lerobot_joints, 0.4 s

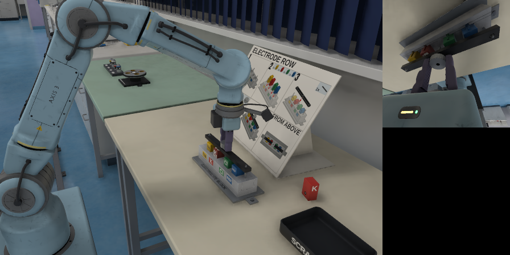R joints 13 22 -2 96 -19 73 158, 536 -118 98, 0 1 -100, -24 -97 -1, 29. Torso joints 384. Base. Camera 153 -728 484, 38 82 -43, 91 -42 -1
{"j1.pos": 12.7, "j2.pos": 21.9, "j3.pos": -1.9, "j4.pos": 96.1, "j5.pos": -19.3, "j6.pos": 73.4, "j7.pos": 158.3, "grip.pos": 40, "t1.pos": 384.3, "forward.pos": 0.0, "left.pos": 0.0, "turn_left.pos": 0.0}

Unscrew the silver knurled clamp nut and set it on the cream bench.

{"j1.pos": 19.5, "j2.pos": 23.4, "j3.pos": 8.2, "j4.pos": 93.8, "j5.pos": -24.4, "j6.pos": 74.7, "j7.pos": 117.5, "grip.pos": 0, "t1.pos": 384.3, "forward.pos": 0.0, "left.pos": 0.1, "turn_left.pos": 0.0}
